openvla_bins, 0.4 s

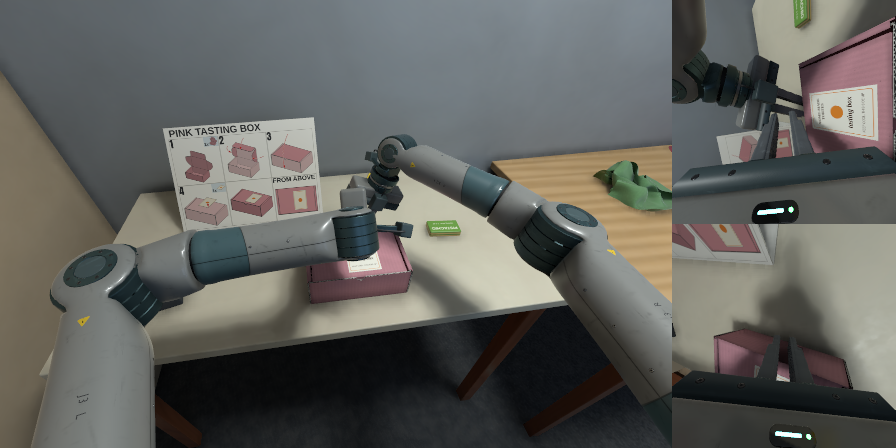R 45 28 814, -36 73 59, 92 17 35, 15. L 50 -23 710, 9 -14 99, 10 99 13, 21. Base. Camera 624, -1 -74 -68

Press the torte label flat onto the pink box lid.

148 84 104 127 128 128 190 64 139 95 128 128 128 201 128 128 128
